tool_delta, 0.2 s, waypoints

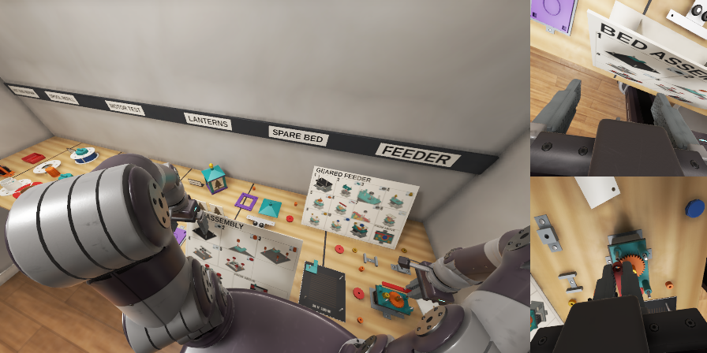R 480 666 159, 0 100 0, -32 0 -95, 12. L -245 513 303, 0 100 1, 100 1 -9, 94. Base. Camera 1585, 0 69 73, 100 0 0

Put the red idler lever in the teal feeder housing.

R499500506500500500488 L500500500 B500500500
